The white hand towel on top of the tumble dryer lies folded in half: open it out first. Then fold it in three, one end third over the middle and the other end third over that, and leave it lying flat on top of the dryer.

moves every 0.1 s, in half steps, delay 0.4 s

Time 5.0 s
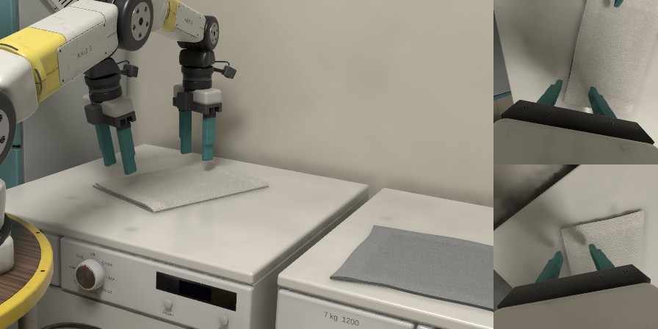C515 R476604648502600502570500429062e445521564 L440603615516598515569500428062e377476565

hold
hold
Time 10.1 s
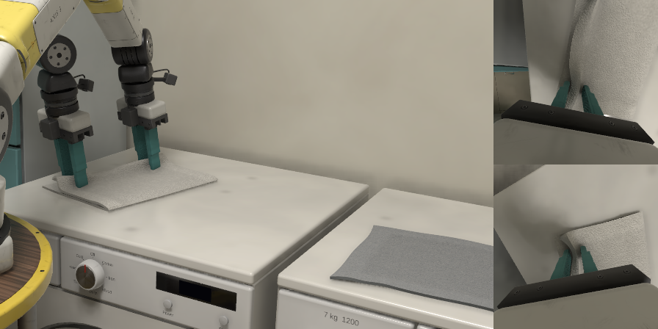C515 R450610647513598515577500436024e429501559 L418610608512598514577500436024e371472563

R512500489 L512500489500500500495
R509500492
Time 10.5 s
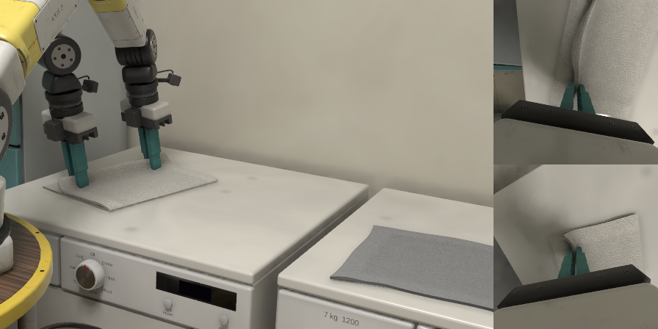C515 R453610644512598515577500436006e430499558 L421610606511598514577500436006e373472561

R509484492 L509484492500502500490
R517466486 L517466486
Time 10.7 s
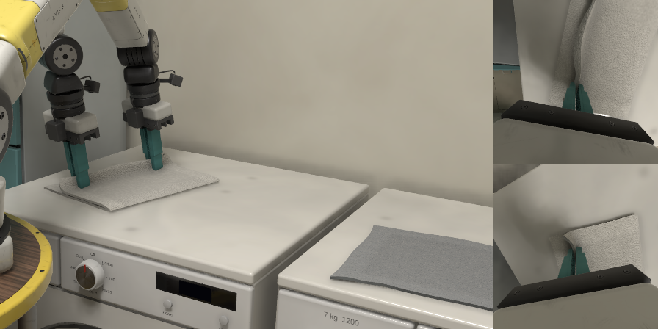C515 R454609644512598515577500436006e431499558 L422610605511598514577500436005e373472561

R522452481 L522452481
R520450481 L522450481
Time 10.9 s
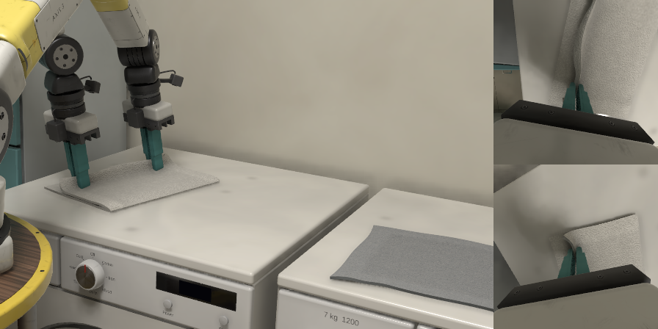C515 R454610644512598515577500436006e431499558 L422610605511598514577500436005e374472561

R512468487 L512468487
hold
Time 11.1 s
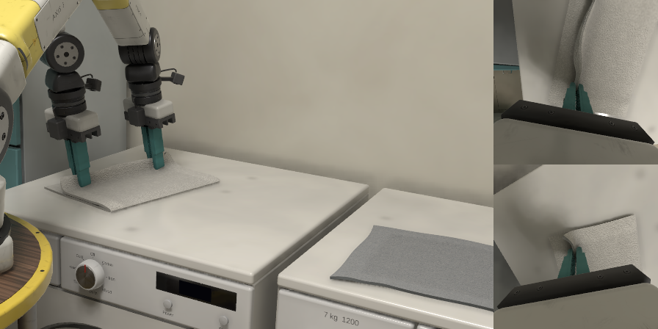C515 R455607643512598515577500436006e431498557 L423608604511598514577500436005e373472560

hold
hold
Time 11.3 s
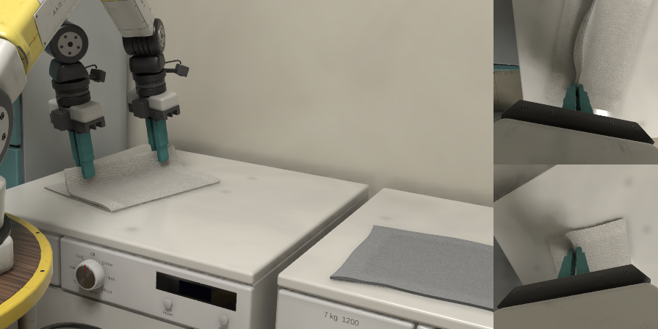C515 R458602641512598515577500436006e432495555 L425602603511598514576500436005e372469557

hold
hold
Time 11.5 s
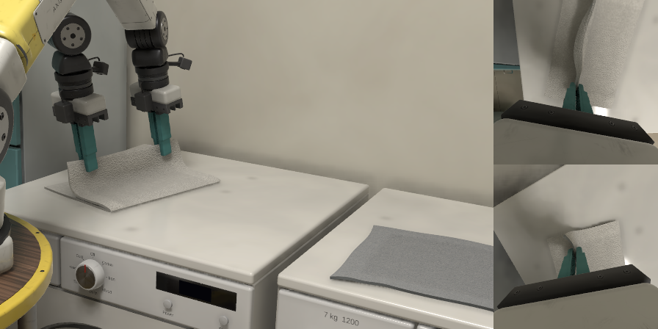C515 R459600640512598515577500436006e433493553 L427600602511598514576500436005e371468555

R509482490 L509482490500502500500
R520466481502498501500 L520466481
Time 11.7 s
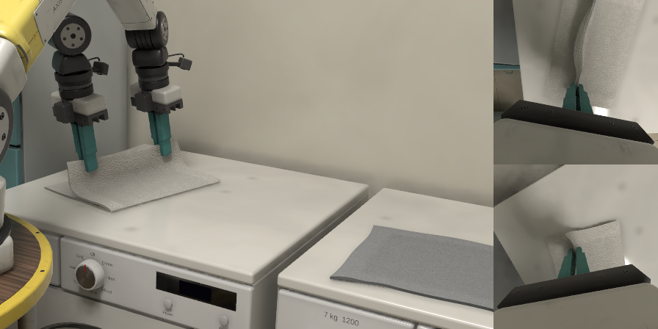C515 R459600640512598515577500436006e433493553 L427600602511598514576500436005e371468555

R531456472 L529458473500502500500
R537456467500498500500 L537456467500504500500
R545456461500496500500 L545456459502506501500
R553458453500494500500 L553458453503508497500
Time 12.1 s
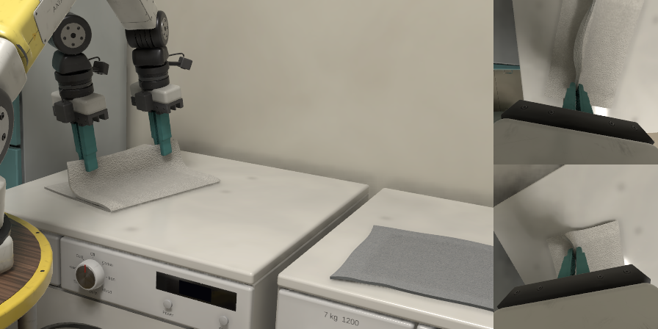C515 R459599640513598515577500436006e433492552 L427599601512598513576500435005e371468555

R563462443500494500500 L564464446504510495500
R569472437498494499500 L570472439504510495500
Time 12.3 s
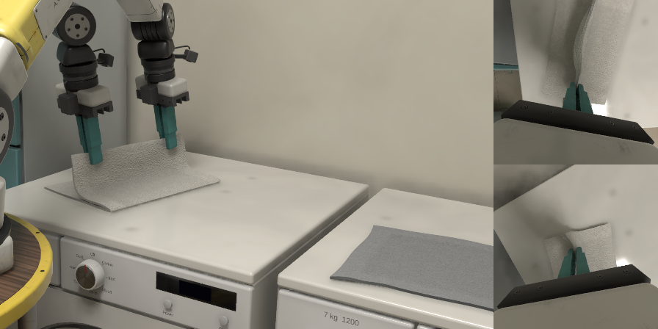C515 R463594637512598516578501437006e435488548 L430594598512598513576500435005e370466552

R576486435498494499500 L574486434503510497500
R575498437500496500500 L576498435503508497500
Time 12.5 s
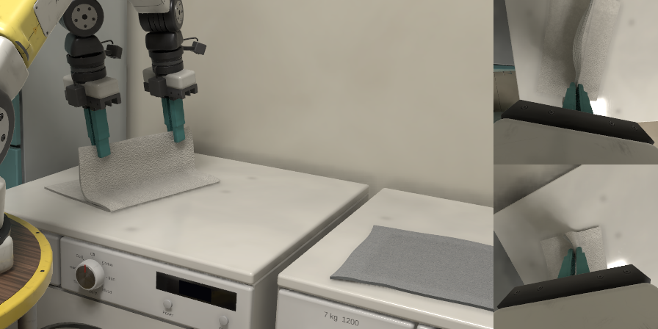C515 R469588632512598516579501438006e439483542 L437588593512598514574501432005e371464547

R573514436 L573512436503506497500
R571524437 L571524437501504498500
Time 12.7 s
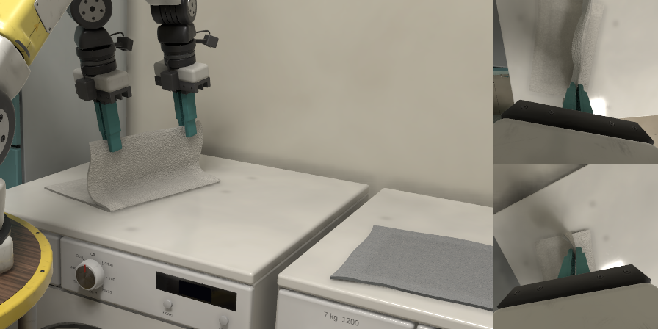C515 R474585627512598517580501440006e441482539 L442585589514598515572500431005e372464546

R567538441 L567538441498502499500
R562548445 L562550445498498501500
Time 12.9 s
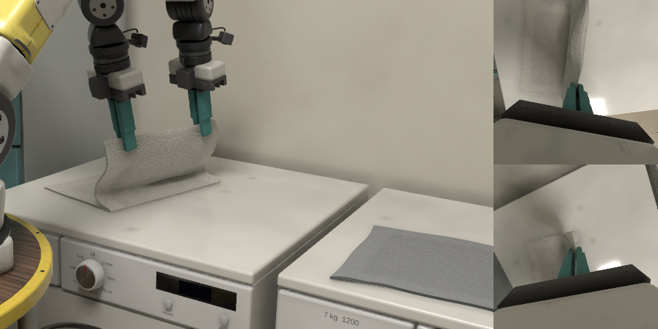C515 R483584620511598516581500442006e445480535 L451584582515598515569500428005e375464543

R553554455500502500500 L551556453495498503500
R542556462 L540556462494498505500
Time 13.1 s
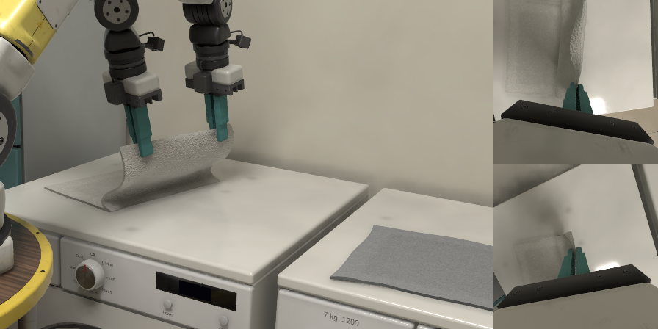C515 R491585614511598517582501442006e449479531 L459585575516597516568501427005e381466540

R531554472501500498500 L529554471495502503500
R521548477503500497500 L523550478497504503500
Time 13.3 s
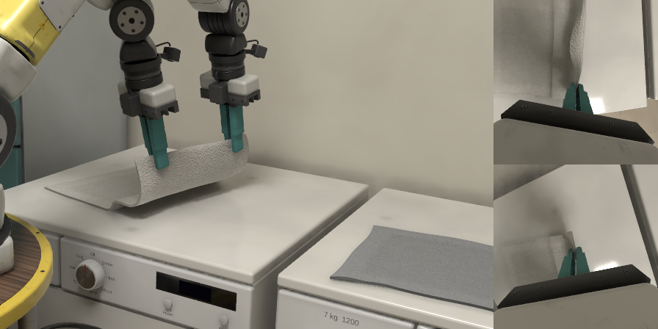C515 R501591606511598517582501442006e456480528 L469590568516598515568501427005e392471538

R515540484504500495500 L515542484498504501500
R512534489503498497534 L510534486498504501535
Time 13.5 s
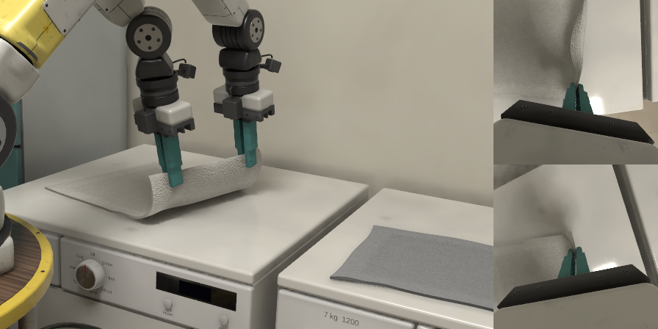C515 R507597601511598516581501442006e460483528 L474597563514598514569500427005e399476537

R505520491 L506520493
R502504494 L501506496
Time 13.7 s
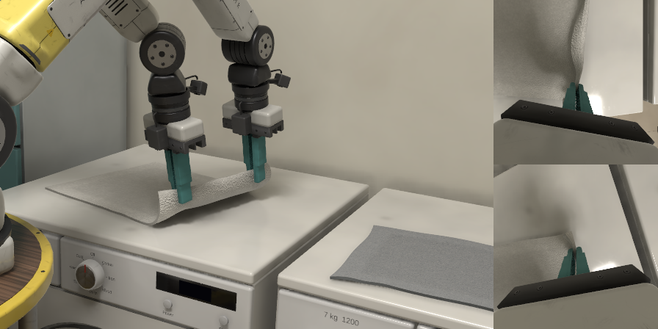C515 R510603599511598517581501442006e462485528 L478603560513598512568500427005e404480537

L499498498
hold
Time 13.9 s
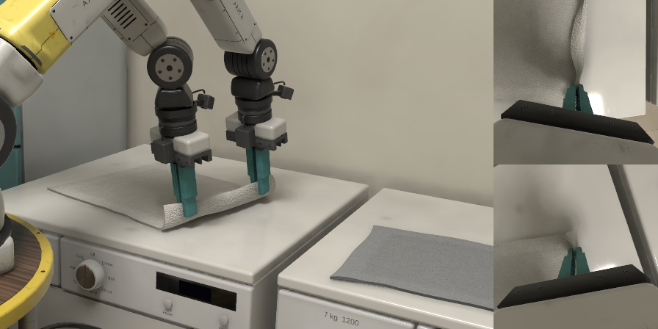C515 R512606597512598518581500442006e463485528 L479607559512599511568500426005e406481538

hold
hold
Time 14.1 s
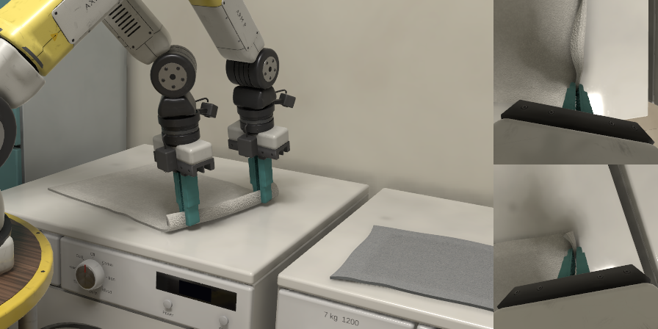C515 R513609596512597518582501442006e464487528 L480609558511599511567500426011e407483538

hold
hold
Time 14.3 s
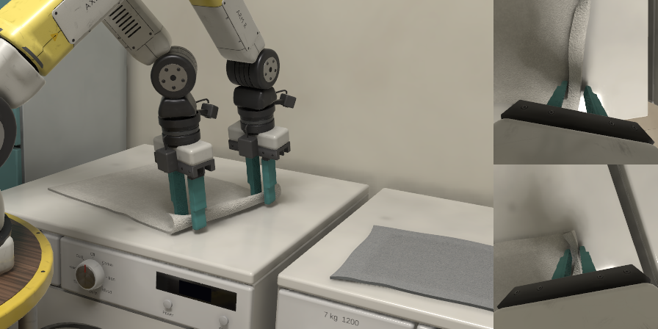C515 R513609596512597519582501442032e464487528 L481609558512599511567500426040e408483538

hold
hold
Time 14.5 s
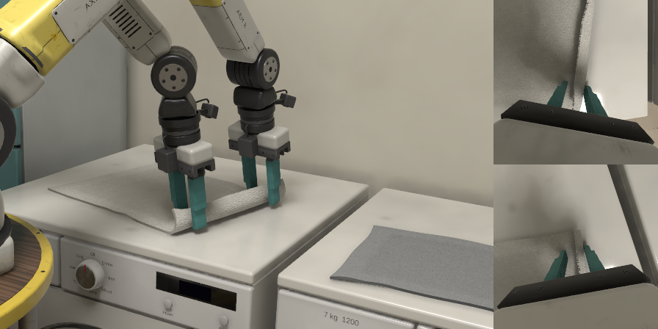C515 R513609596513597519582501442040e464487528 L481609558512599511567500425040e408483538

R496498501 L496498501
hold
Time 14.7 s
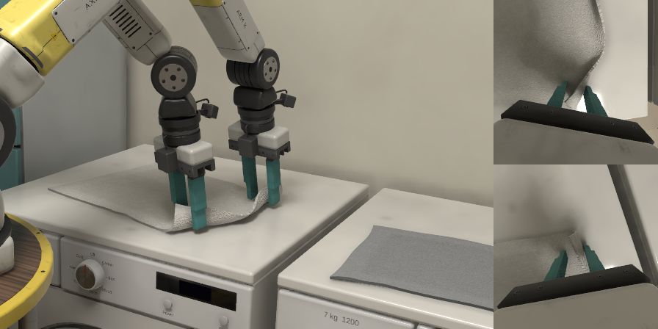C515 R513609596513597519582501442040e464487528 L481609558512599511567500425040e408483538

hold
hold
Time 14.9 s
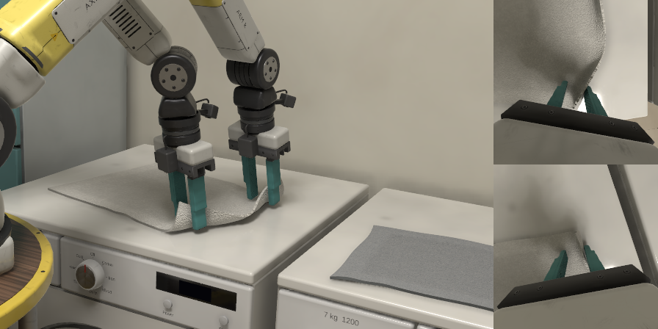C515 R513609596513597519582501442040e464487528 L481609558512599511567500425040e408483538

hold
hold
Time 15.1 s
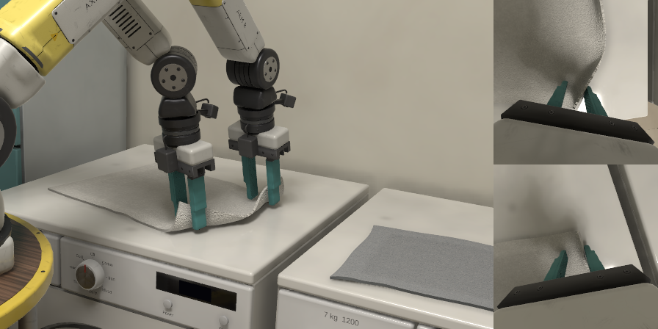C515 R513609596513597519582501442040e464487528 L481609558512599511567500425040e407483538

R510496493500500500526 L508498488500500500526
R524496482500500500540 L520498475500500500540
R535498475 L529498467
R537496473 L529496465
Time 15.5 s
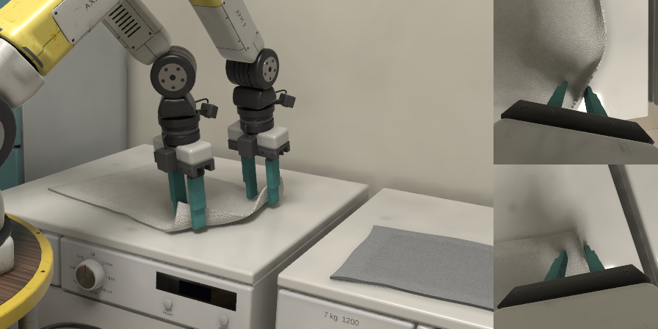C515 R513609597513597519582501442040e464487528 L480609558512599511567500425040e407483538

R532488476 L526488470
R522478483501500498514 L517478478
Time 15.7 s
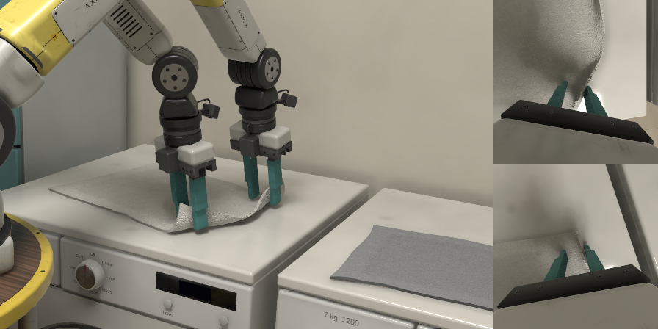C515 R515609596513597519582500442040e465487528 L482609557512599511567500426040e408484538

R501462498500500500500 L499462496
R480450511 L482450511501498498500
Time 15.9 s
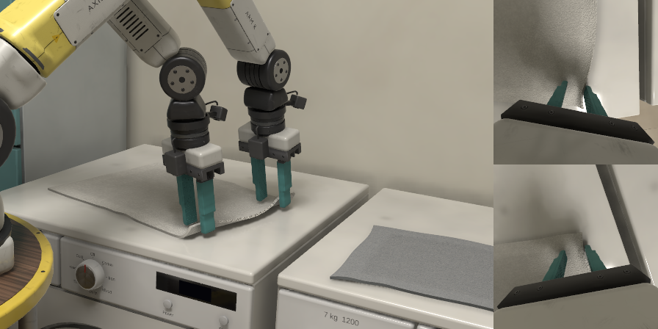C515 R519609593512597519582501442055e467487526 L485609553511599511567500425043e410485536

R455454533496502501500 L457456533500496500500
R436470548495502503496 L437470550498496499496
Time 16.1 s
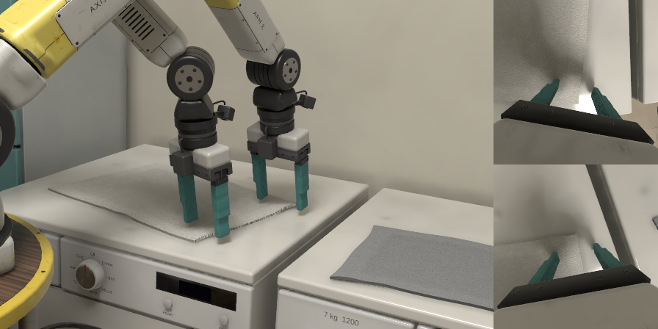C515 R523607590513597519582501442080e469487523 L489607550511599511567500426080e411486533

R424486561495502503500 L427484564498496499500
R419496562493502502500 L422494567498496501494
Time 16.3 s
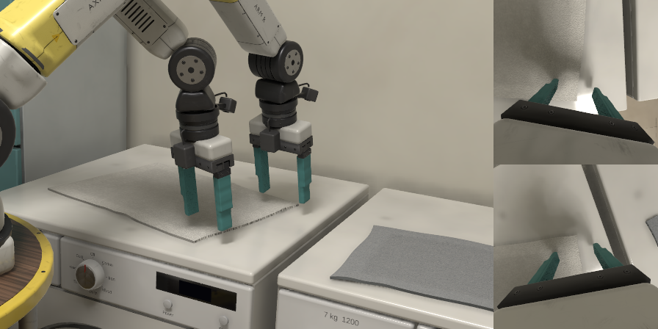C515 R521602592512597519582501442080e467485522 L487602551512599511567500426080e408482533

R415500563493502502500 L420500566499494502500
R417498563495502503496 L420500566500494500500
